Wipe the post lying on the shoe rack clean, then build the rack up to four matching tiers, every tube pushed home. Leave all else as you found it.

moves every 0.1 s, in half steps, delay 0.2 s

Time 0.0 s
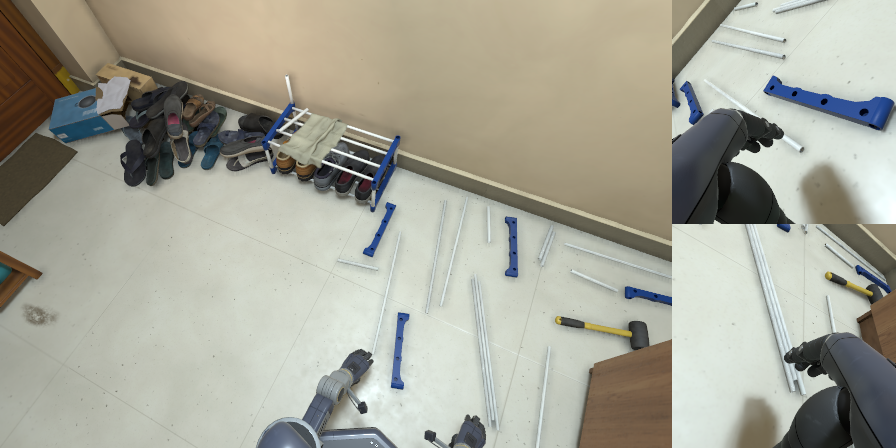C561 R578857251500600500566500575096t515488623i521606624m504606625r487607622l472604602e537804157 L500862297500600500433500425096t515512623i521394624m504394625r487393622l472396602e444798213

hold
Lm500502500
Li498500500m500519499r500511501l500502501
Li496500500m500544485r500542494l502524507
Li495500500m501556462r502564467l506554496
Li496500500m502543456r503553447l507562468
Lm502519467r502525453l504539454
Lm501504486r501504475l502513462
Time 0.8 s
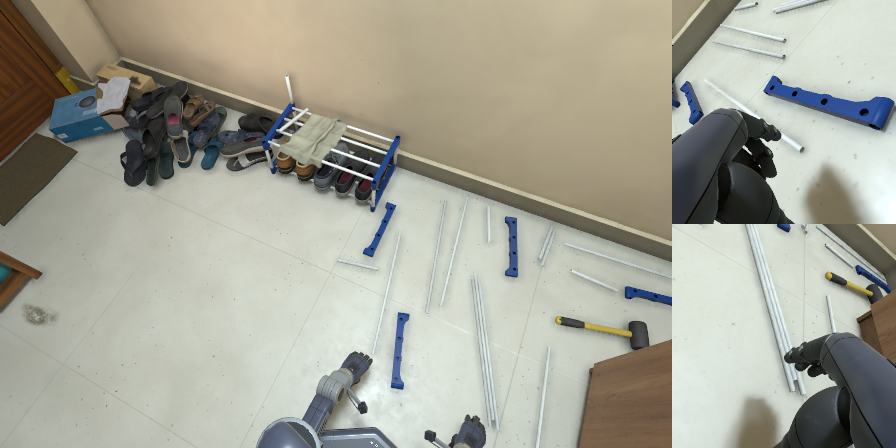C561 R578857251500600500566500575096t515488623i521606624m504606625r487607622l472604602e537804157 L500862297500600500433500425077t515512623i517395624m505446601r488448604l476435606e444798213

Lm501501494l500499484
Lm500500496r500500498l501500495
R499492506500498500500 Lr500500498
R498482517500492500500 Lm500500498l500500498
R494466535502486499500 L500498500l500500499
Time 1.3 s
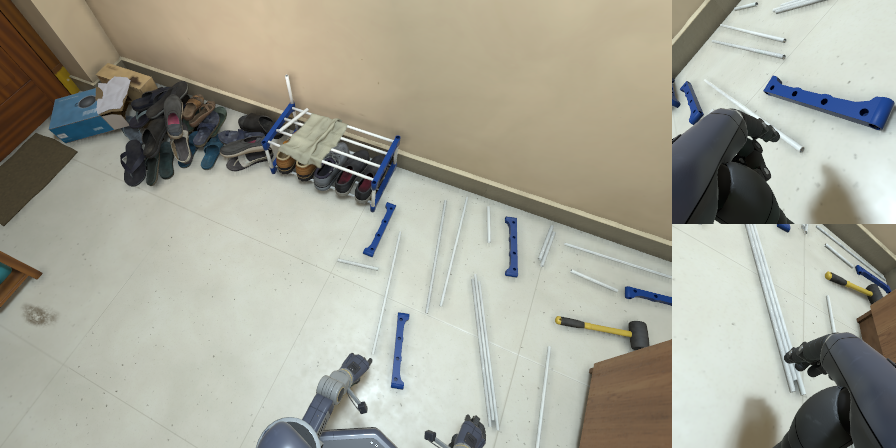C561 R578857251500600500566500575096t515488623i521606624m504606625r487607622l472604602e537804157 L500862297500600500433500425072t515512623i515395624m506456576r490460567l479461561e444798213

R491450552502478499500
R490438563503474500500 Lr500499500
R488432567503472500500
R485430566502470499500
R486428564502468499500
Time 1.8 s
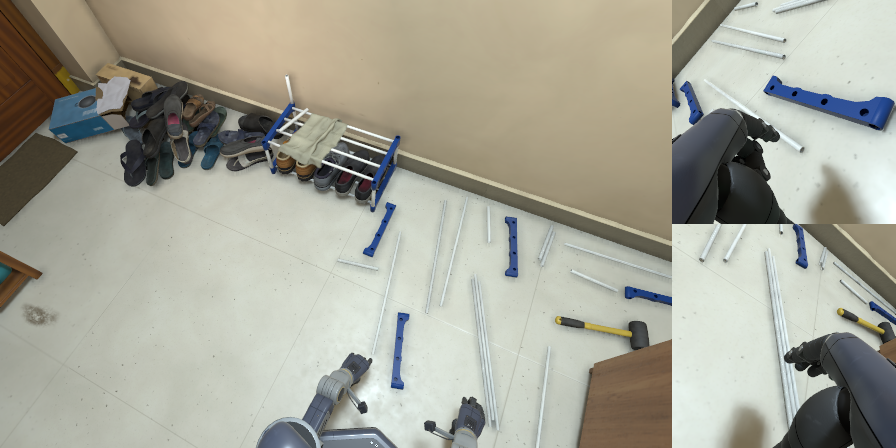C561 R576845264501600501552499586096t515488623i521606624m504606625r487607622l472604602e540806165 L500862297500600500433500425072t515512623i515395624m506456574r490460566l478461560e444798213

R481428544503468500500
R472426519503468500500
R464422495503468500500
R457420477503468500500
R457424470502468499500
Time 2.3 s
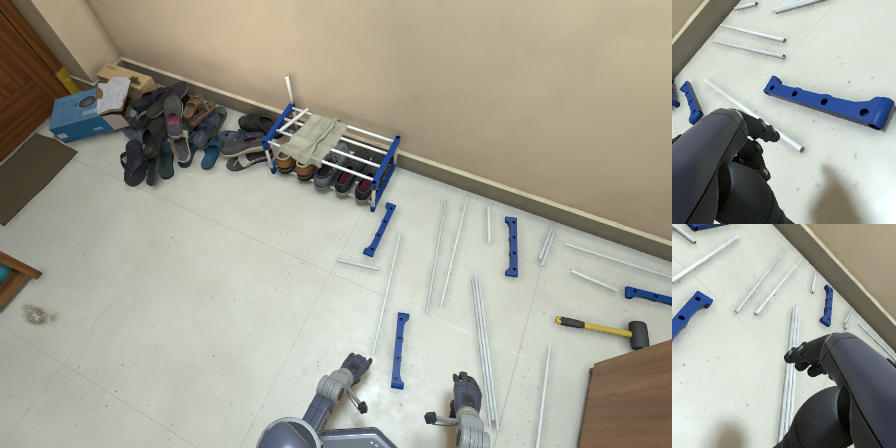C561 R570824276501600503523497597096t515488623i521606624m504606625r487607622l472604602e546805180 L500862297500600500433500425072t515512623i515395624m506456574r490460566l478461560e444798213

R459428469502468499500
R465440474501474502500
R476458481501482502500
R486476488500490500500
hold
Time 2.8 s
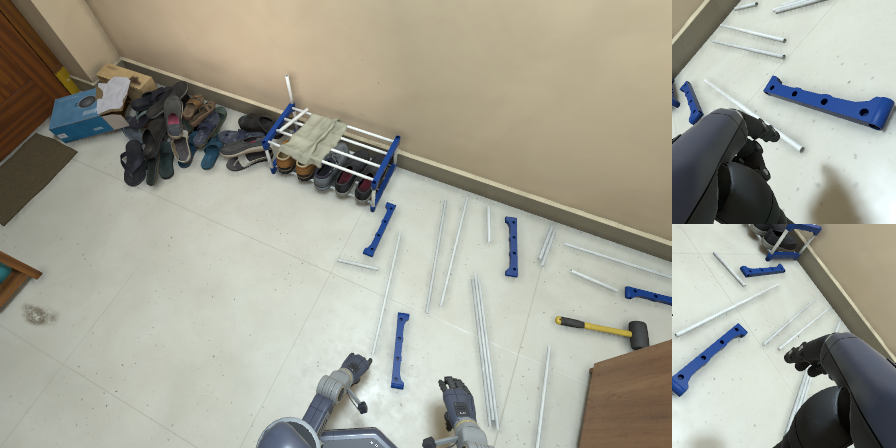C561 R559806269500600506496494600096t515488623i521606624m504606625r487607622l472604602e547805183 L500862297500600500433500425072t515512623i515395624m506456574r490460566l478461560e444798213

hold
hold
B501503500
B503510502
B506519503
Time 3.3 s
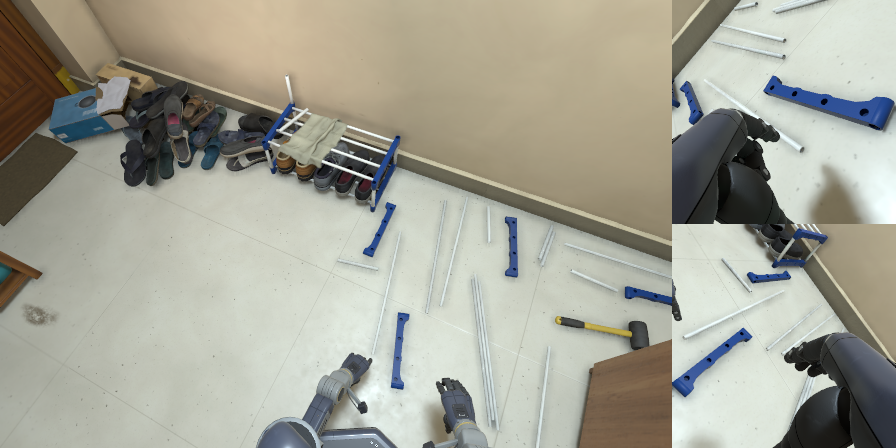C561 R558804268500600505493495600096t515488623i521606624m504606625r487607622l472604602e548805184 L500862297500600500433500425072t515512623i515395624m506456574r490460566l478461560e444798213

B509528504
B512537506
B514545508
B516551508
B518556509
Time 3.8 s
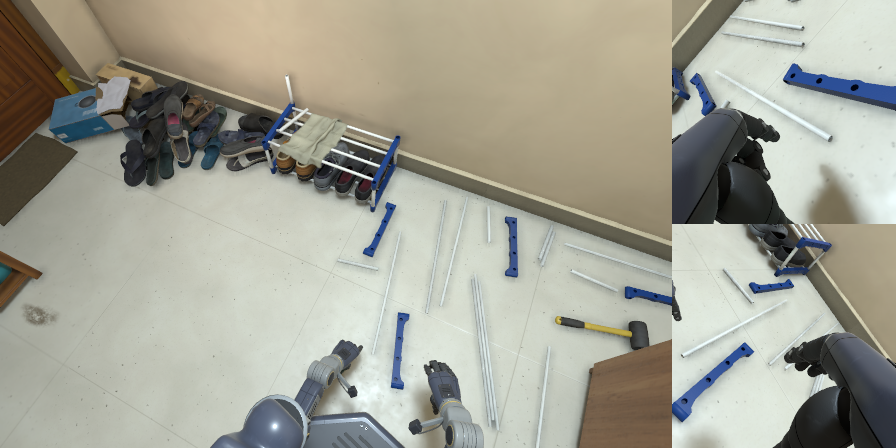C561 R549804282500600505491495599096t515488623i521606624m504606625r487607622l472604602e541805196 L490862311500600500435500424072t515512623i515395624m506456574r490460566l478461560e437798223

B519560510
B520563510
B520564510
B520564510
B519562510
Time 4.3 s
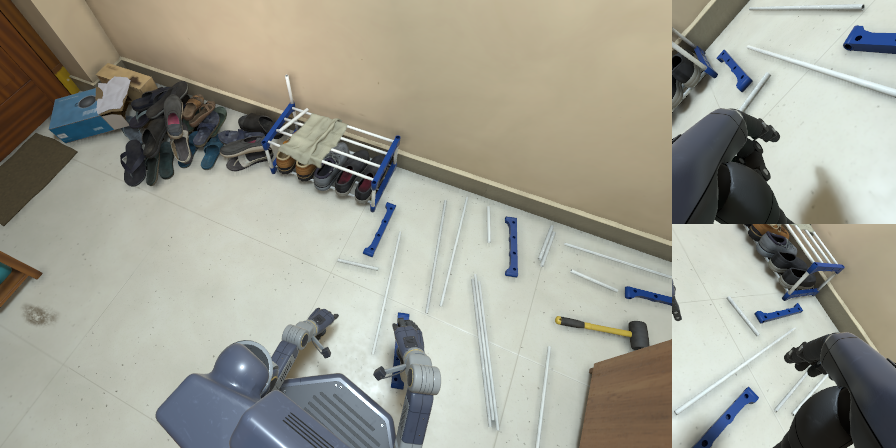C561 R528804313500600505488495599096t515488623i521606624m504606625r487607622l472604602e524805226 L468862340500600500437500422072t515512623i515395624m506456574r490460566l478461560e419798250

B518558509
B517553508
B515547508
B513540507
B511532505
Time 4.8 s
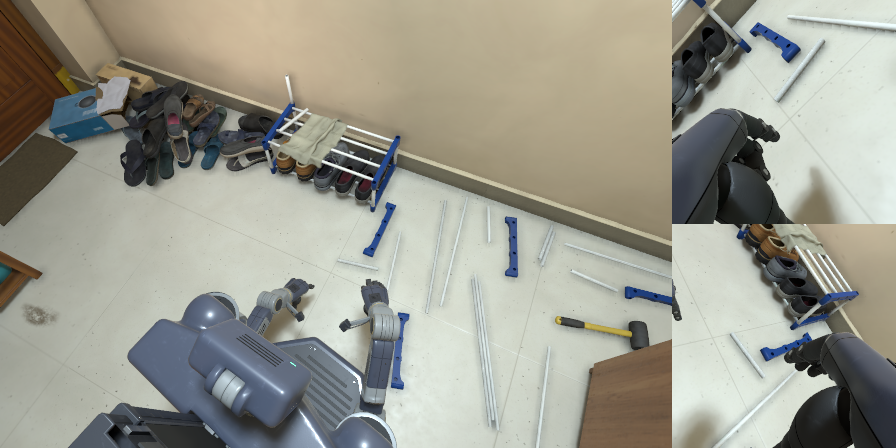C561 R506804343500600505484495599096t515488623i521606624m504606625r487607622l472604602e505805256 L445862368500600500440500420072t515512623i515395624m506456574r490460566l478461560e399798277

B508524503
B505515502
hold
B502503501
B506508502
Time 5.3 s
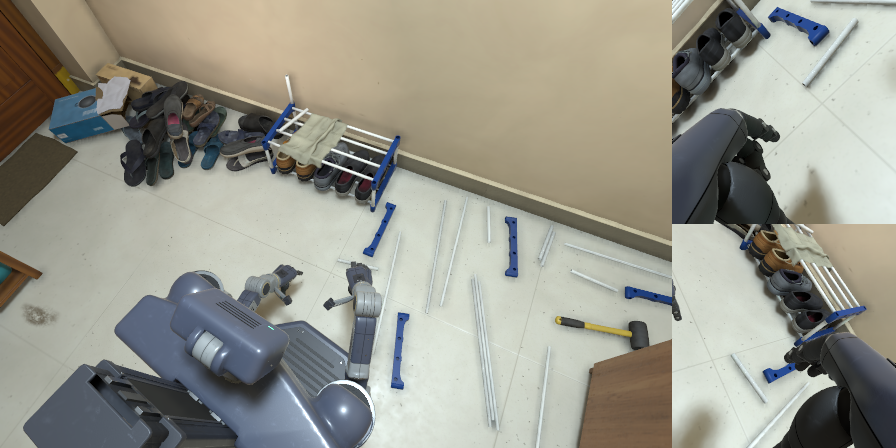C561 R496804356500600505483495598096t515488623i521606624m504606625r487607622l472604602e495805271 L435862380500600500441500419072t515512623i515395624m506456574r490460566l478461560e388798290

B512515503
B517521504
B520527504
B524532505
B528536506
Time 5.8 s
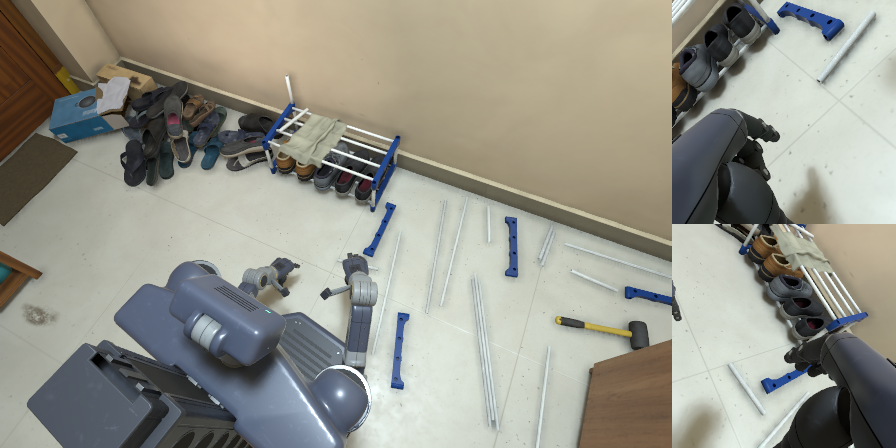C561 R493804365499600505482495598096t515488623i521606624m504606625r487607622l472604602e493805279 L432862389500600500442500418072t515512623i515395624m506456574r490460566l478461560e386798297

B531540507
B534544508
B537548509
B539551509
B540553509
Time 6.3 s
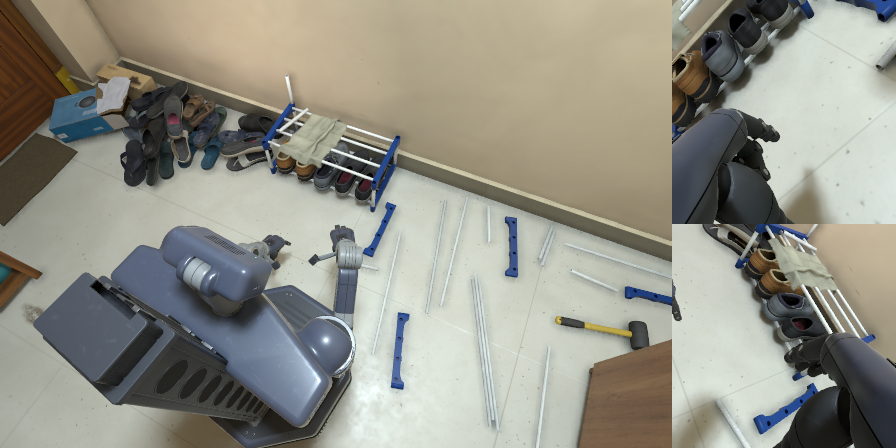C561 R483804393499600505479495598096t515488623i521606624m504606625r487607622l472604602e485805306 L421862415500600500444500417072t515512623i515395624m506456574r490460566l478461560e378798321

B542554510
B543555510
B543556510
B542556510
B542555510
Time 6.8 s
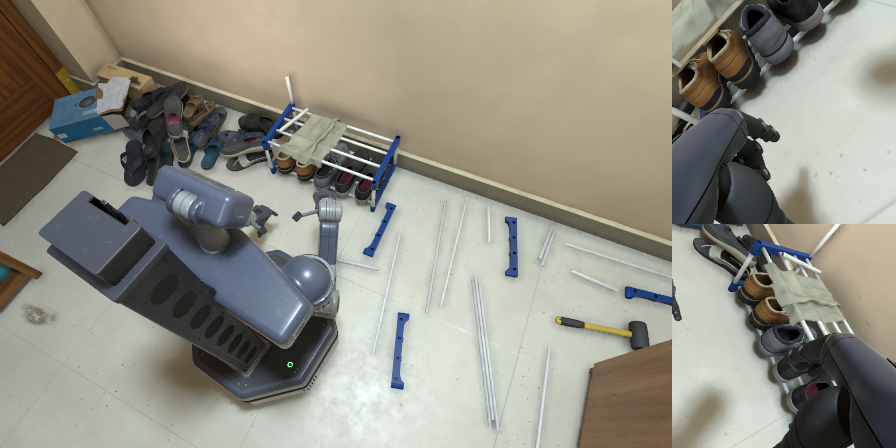C561 R467804431499600505476495597096t515488623i521606624m504606625r487607622l472604602e473805343 L404862450500600500447500415072t515512623i515395624m506456574r490460566l478461560e365798354

B541553509
B539551509
B537548509
B535544508
B532541507
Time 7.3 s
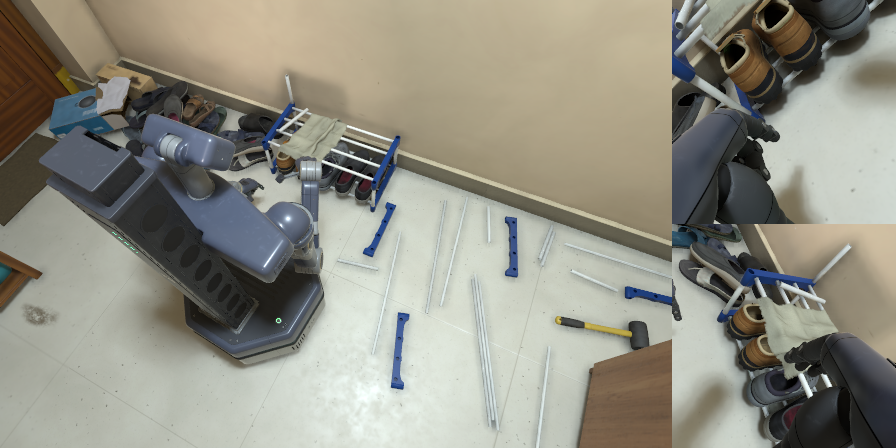C561 R450804468499600505472495596096t515488623i521606624m504606625r487607622l472604602e459805380 L387862484500600500451500413072t515512623i515395624m506456574r490460566l478461560e351798387

B528537506
B524532506
B521527505
B517521504
B512516503
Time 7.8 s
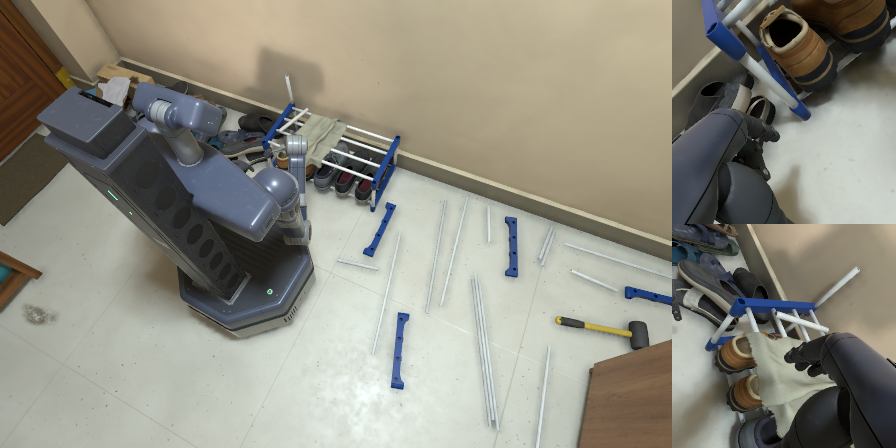C561 R437804493499600505470495595096t515488623i521606624m504606625r487607622l472604602e448805407 L374862508500600500453500412072t515512623i515395624m506456574r490460566l478461560e340798411

B508510502
hold
B508501501
B519502503
B527503504
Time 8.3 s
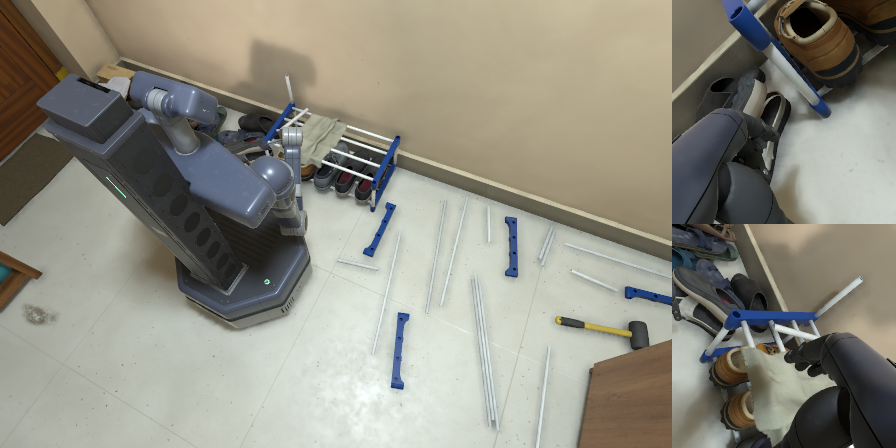C561 R434804500499600505469495595096t515488623i521606624m504606625r487607622l472604602e444805417 L370862515500600500454500411072t515512623i515395624m506456574r490460566l478461560e336798420

B523503503
B511502501
hold
hold
hold
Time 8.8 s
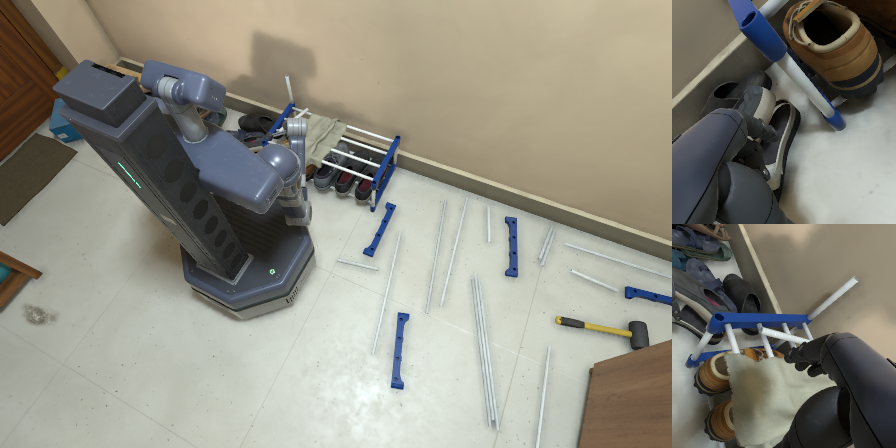C561 R436804510499600505468495595096t515488623i521606624m504606625r487607622l472604602e448805427 L372862524500600500454500411072t515512623i515395624m506456574r490460566l478461560e339798429

hold
hold
R502498499t500501500i500499500m500499500r500499500 L501498502t500499500i500503501
R512498493t500509501i500491501m500491500r500491500l500493504 L508492514501496502500t500491502i500514502
R526500485t500511501i500487501m500488500r500488500l500491505 L519486531501490502500t500489501i500516499
R543500477t500515501i500486501m500488500r500488500l501491504 L534476555503484500500t500486500i500514496
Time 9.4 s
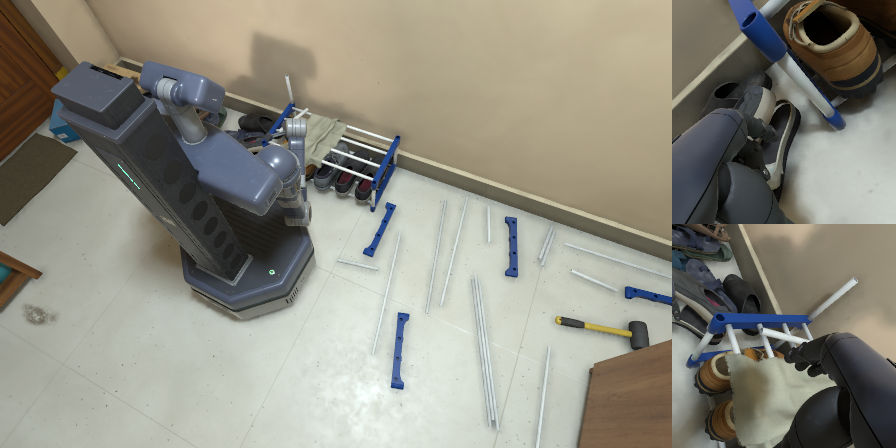C561 R436804510499600505468495595096t515488623i521605624m504606625r487607622l472604602e447805426 L372862524500600500454500411071t515512623i515395624m506456574r490460566l478461560e339798428

R555498473t500513500i500488500m500488500r500488500l501490504 L544468572504478502500t500488495i500511487
R549498475t500513500i500488500m500488500r500488500l500492503 L550462583505476504500t500489490i501511484
R534500482t500513500i500489500m500488500r500488500l500490502 L551462587505474504500t501488483i501510487
R517500492t500506500i500495500m500489500r500490500l500494501 L551462587504474502500t501489486i501510494
Rt500504500i500495500m500495500r500495500l500496500 L552462586504474502500t501488491i501509499
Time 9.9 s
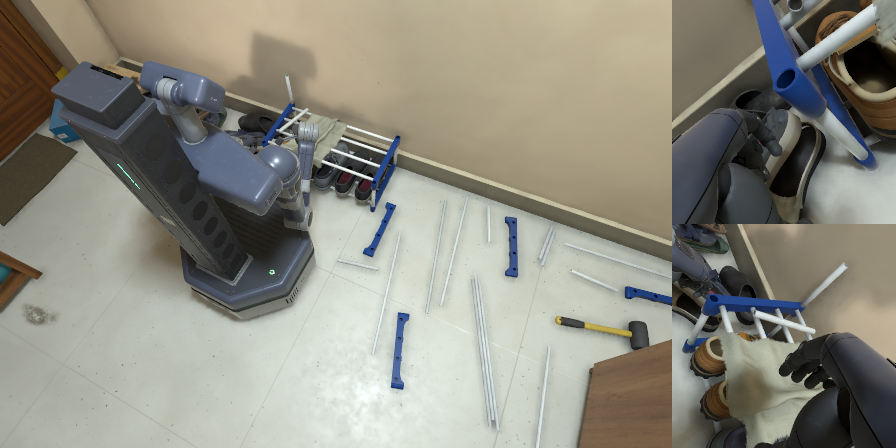C561 R448804504498600505468495595064t515507624i521586625m504588625r488588622l472591609e448805423 L382855540498600502469501405040t515493620i516419614m506456574r490460566l478461560e346803442

Rt500498500i500499500m500499500r500497500l500496499 L552462586505474504500t500489497i500505500
Rt500507499i500494499m500499499 L554460585505474504500t499498499i500503499
R499498498t500502500i500499500m500498500l500499500 L553460580504474502500t500494498i501508496m500500498r500500498l501500498
Rt500507500i500496500m500497500l500499500 L549462571504474502500t501500500i500501500m499500500r500501500l501500500
Rt500499500i500502500m500499500 L541466541503470500500t501499500m500500501r500500501
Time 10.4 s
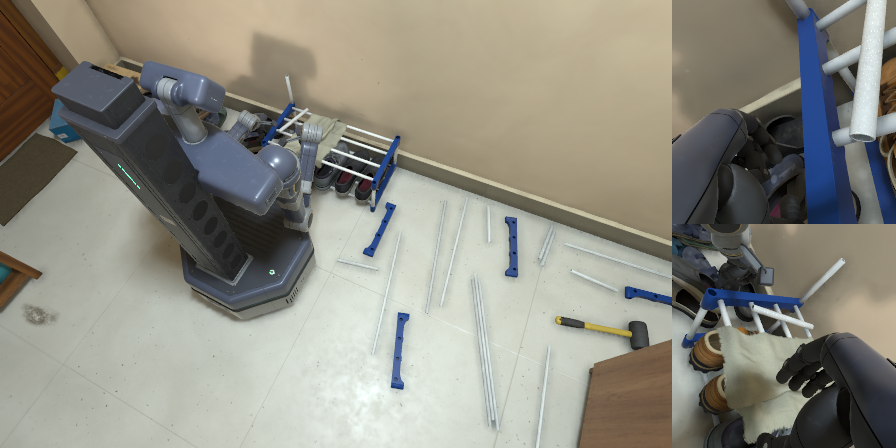C561 R450804503499600505468495595049t515514624i521578625m504579625r488579622l473581609e448805422 L396845564494600505494505400018t516477606i517430608m506456574r490460566l478461560e355805470

Ri500501500 L534468512502468496500t500498500i500501501m500500501r500500501l500499500
L528470487501466494500t500499500i500499500l499500500
L525472471499464496500i500499500l500500499
L523472465499462496500l500501500
L522472463499462496500
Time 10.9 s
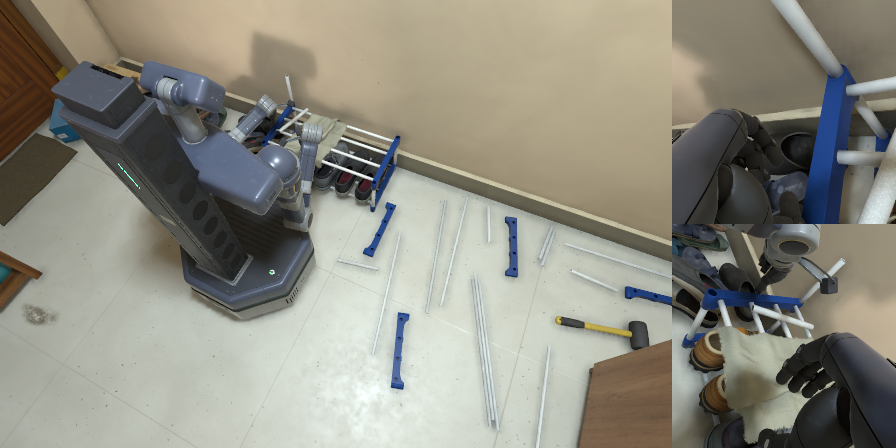C561 R450804503499600505468495595045t515517624i521577625m504577625r488578622l473580609e448805422 L407836573494600505523506403014t517474606i517434607m506456574r490460566l479460559e366800485

L522472463496464495500
L522472463496464495500
L522472466498464494500
L520474467498466497500
L516480475498474497500
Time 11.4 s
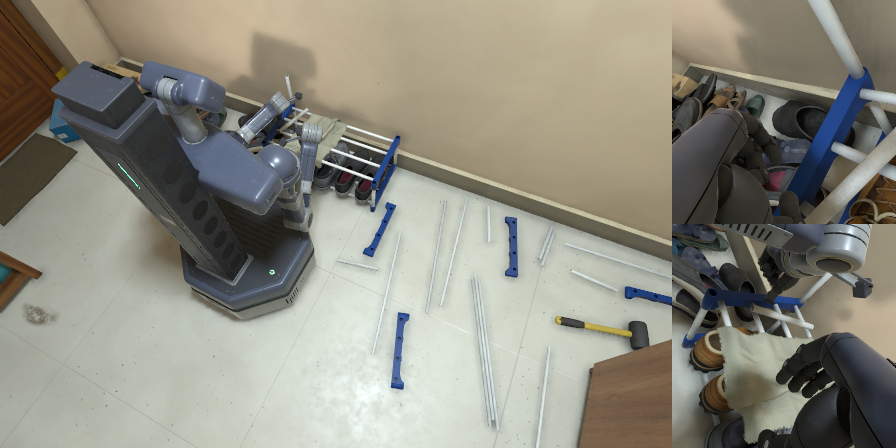C561 R450804503499600505468495595046t515517624i521577625m504577625r488578622l473580609e448805422 L414829563497600502556503417016t517475606i517432607m506456574r490460566l478461559e374797487

L511486484498484497500
L506494491499492498500
hold
hold
hold
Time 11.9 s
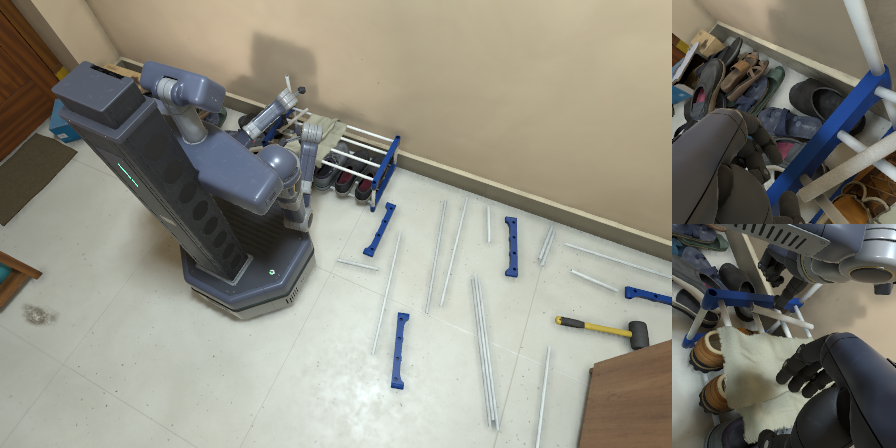C561 R450804503499600505468495595046t515517624i521577625m504577625r488578622l473580609e448805422 L418824557500600500572500431016t517475606i517432607m506456574r490460566l478461559e380794489

L498514501
L500530503
L498546504
L498556504
L498554501500500500500
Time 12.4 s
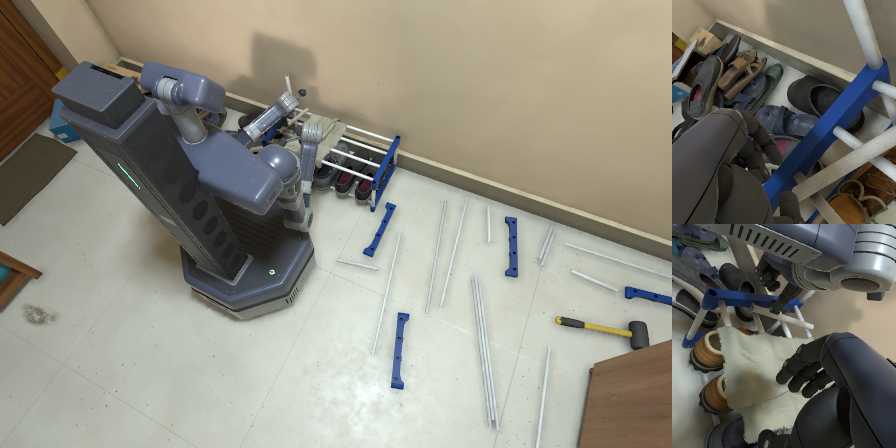C561 R450804503499600505468495595046t515517624i521577625m504577625r488578622l473580609e448805422 L418829558500600500572500431016t517475606i517432607m506456574r490460566l478461559e380795488

L500544500
L500530500
L500518500
L499510498
Li500499502
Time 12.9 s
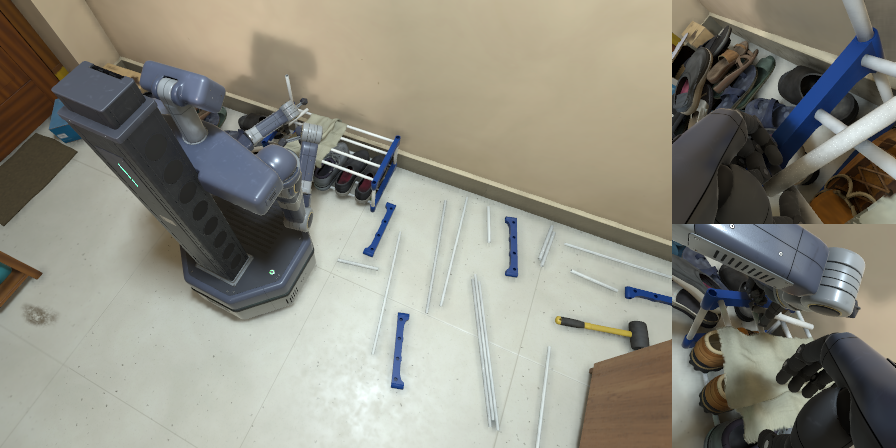C561 R450804503499600505468495595046t515517624i521577625m504577625r488578622l473580609e448805422 L417840558500600500572500431015t517475606i517432607m506456574r490460566l478461559e379796487

Lt500495501i500503502
hold
Lt500496500i500503501
Lt500498499i500504501
Lt500498499
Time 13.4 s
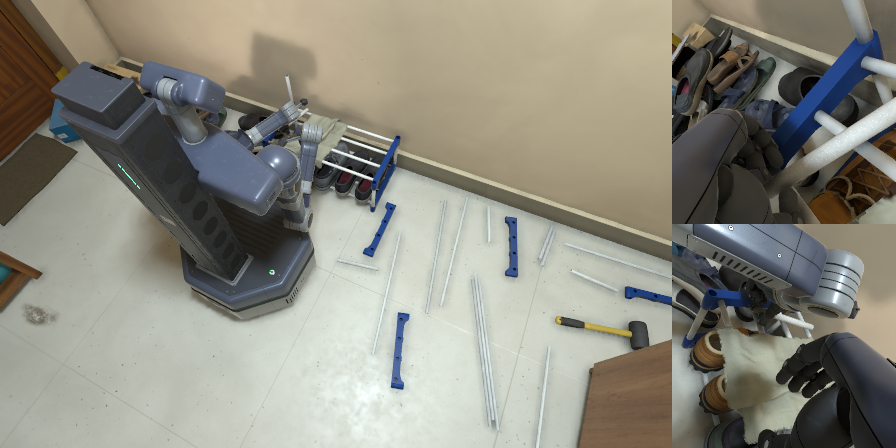C561 R450804503499600505468495595046t515517624i521577625m504577625r488578622l473580609e448805422 L417840558499600501572501431010t517471607i518435607m506457574r490460566l478461559e379796487

Lt500498500i500503501
Lt500498500i500504501
Lt500497501
Lt500497500i500504501
Lt500497500i500505500
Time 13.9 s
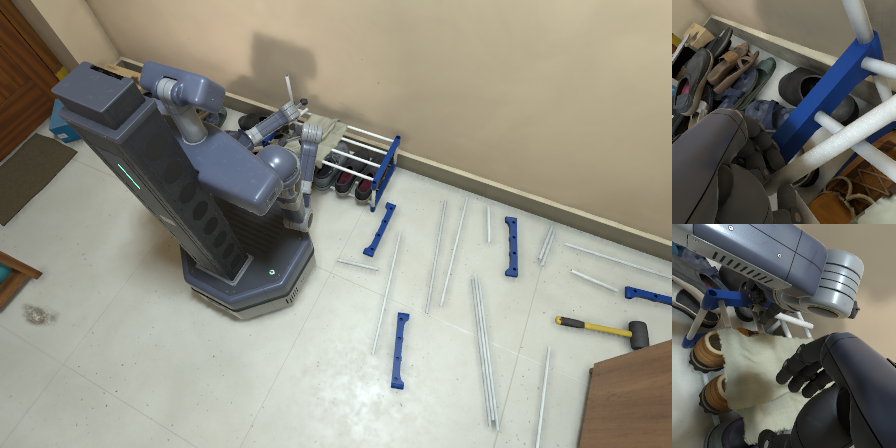C561 R450804503499600505468495595046t515517624i521577625m504577625r488578622l473580609e448805422 L417840558499600501572501431005t517468606i518438607m506457574r490460566l478461559e378796487

Lt501498498i501503498
Lt501491495i502510494m500500497r500500498l501499498
Lt503484490i504517489r500500497
Lt503482489i504518489m500500497l501499497
Lt502482489i504519489m500500497r500500497
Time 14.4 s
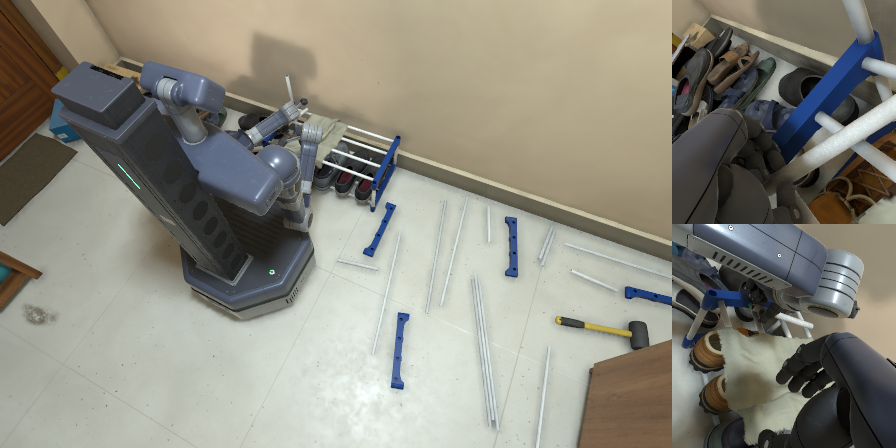C561 R450804503499600505468495595046t515517624i521577625m504577625r488578622l473580609e448805422 L417840558499600501572501431003t518466606i518439607m506456573r490460565l479461558e378796487

Lm500500497r500500497l500500498
Lm500500497l500500498
Lm500500497r500500497l500500498
hold
Lm500500497r500499497l500499498
hold
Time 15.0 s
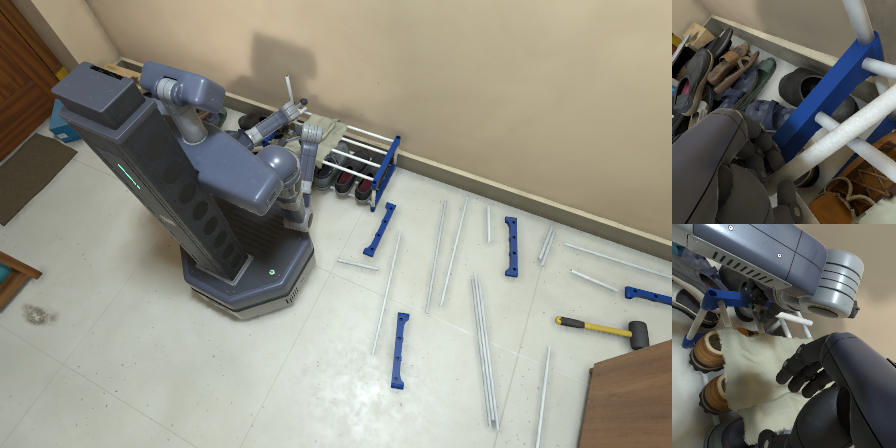C561 R450804503499600505468495595046t515517624i521577625m504577625r488578622l473580609e448805422 L417840558499600501572501431002t518465606i518440607m506456567r490460560l479460554e378796487

Lm500500497r500499498l500499498
hold
Lm500499498r500499498l500499498
hold
hold
Lr499498499
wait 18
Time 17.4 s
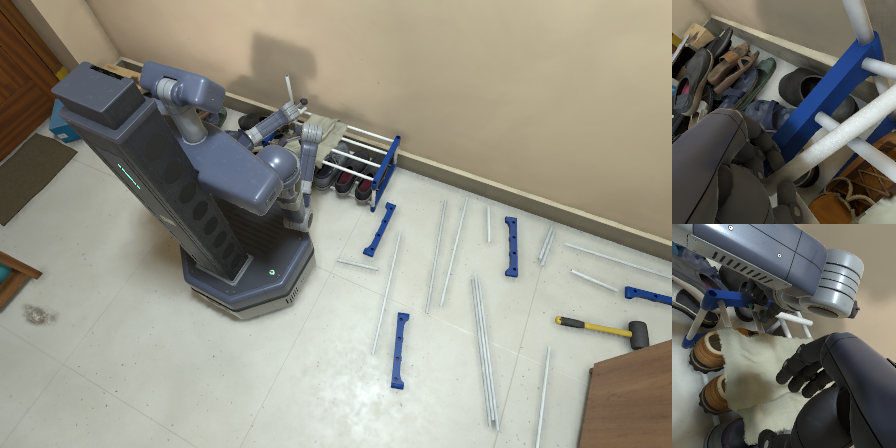C561 R450804503499600505468495595046t515517624i521577625m504577625r488578622l473580609e448805422 L417840558499600501572501431002t518465606i518440607m506455563r490457555l478458551e378796487

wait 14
Lt500482489i504519488
hold
R500500500
R503500508500504503500 L500502497
R506502515496508505500 L500492497
R512504529493516510500 L499474498497502500500
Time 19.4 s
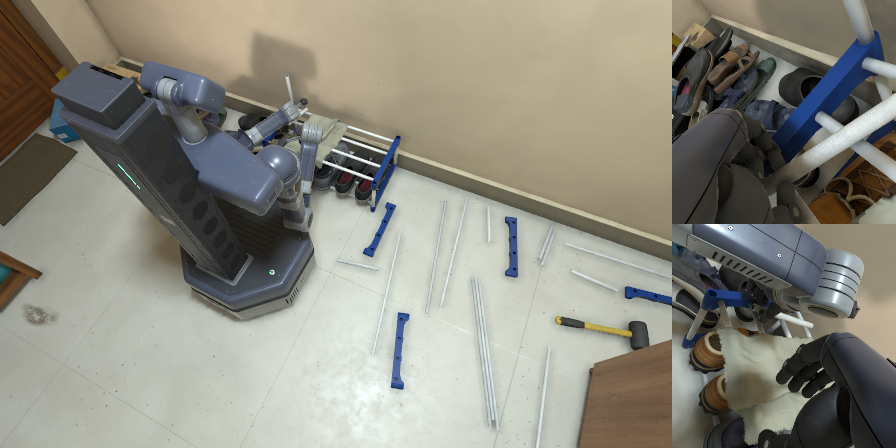C561 R450804503498600505468495595046t515517624i521577625m504577625r488578622l473580609e448805422 L417840558499600501572501431002t518465606i518440607m506455563r490457555l478458551e378796487

R516504538491522514500 L498458501499504498500
R521504544492526516500 L492462506499510498500
R522506546490528517500 L486474511500518500500
R522508549489528518500 L481486514500528500500
R522506549490528517500 L476496518500534500500
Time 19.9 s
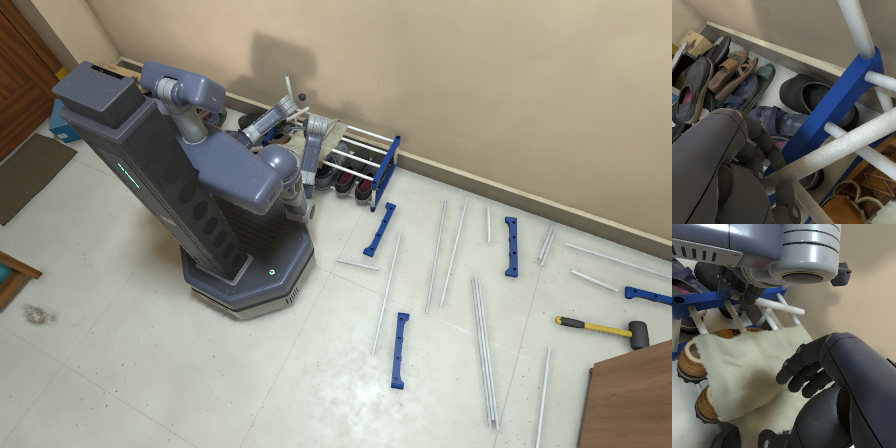C561 R454805513486599499487499599046t515517624i521577625m504577625r488578622l473580609e450804430 L416833559500600499568500427002t517465606i518440608m506455563r490457555l478458551e378796487

R521506547490528517500 L473502521500536500500
R522508546490528517500 L473504521500536500500
R523508547490528517500 L473504521502536499500
R522506549492530519500 L473502521502536499500
R521506547492530519500 L473502521502536499500
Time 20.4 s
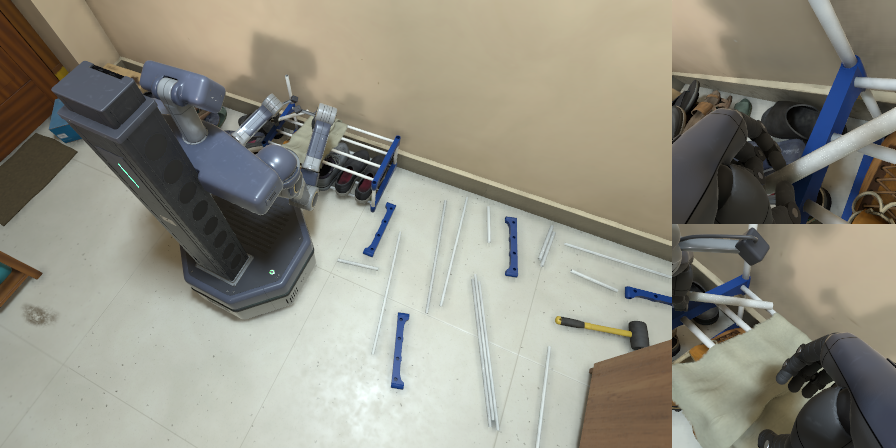C561 R459808526468595494513510599046t515517624i521577625m504577625r488578622l473580609e452800441 L409833564500600499541499409002t517465606i518440608m506455563r490457555l478458551e370800484

R521508544490528517500 L473502521500536500500
R523508543489526516500 L473504521500538500500
R520506540491526514500 L474502522502538499500
R514504532494520512500 L473502521502536499500
R509502521496512508500 L474502519500536500500
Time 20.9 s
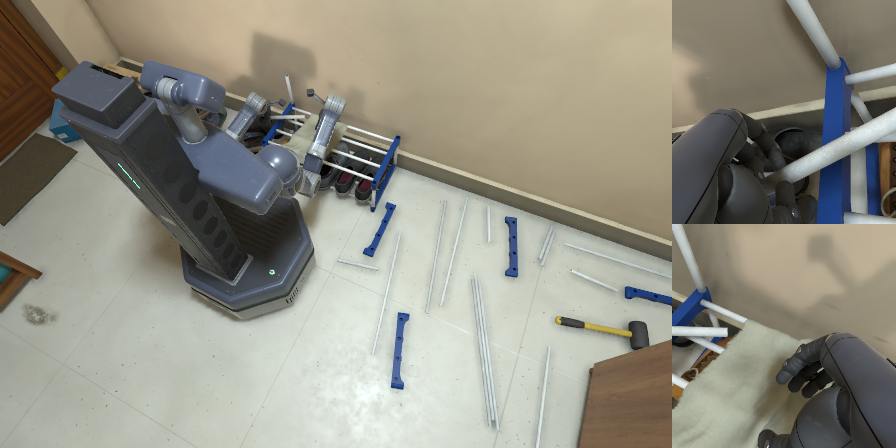C561 R464810539451587496535524590046t515517624i521577625m504577625r488578622l473580609e455794452 L402834570500600499507499400002t517465606i518440608m506455563r490457555l478458551e362802481

R506500511498506504500 L474502519500536500500
L473502521500536500500
L474502522502536499500
L477502520502532499500
L482500513500524500500
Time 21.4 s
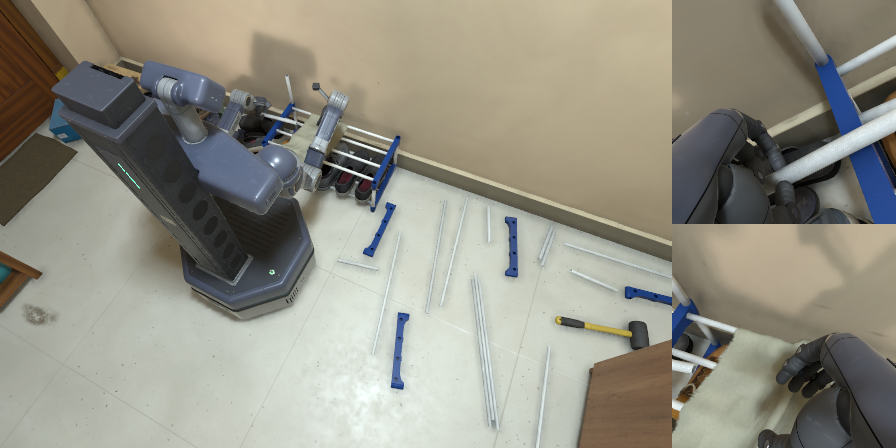C561 R466810543446584498541529586046t515517624i521577625m504577625r488578622l473580609e456791456 L395835576500600499472499404002t517465606i518440608m506455563r490457555l478458551e359802482

L486500508500518500500
hold
hold
hold
hold
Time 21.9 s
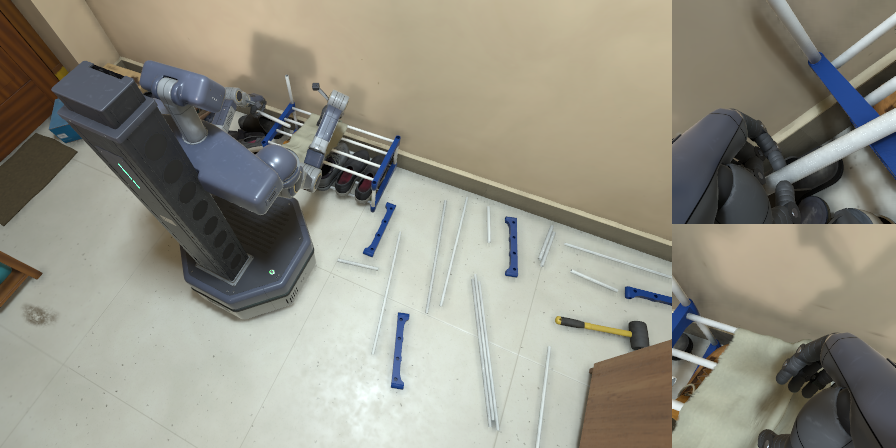C561 R466810543446584498541529586046t515517624i521577625m504577625r488578622l473580609e456791456 L391835579500600500456500410002t517465606i518440608m506455563r490457555l478458551e357802485

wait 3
L502496496502500506500
L506490495507498512500
L511484494511496522500
L514480492513494528500
L518478491516494531500
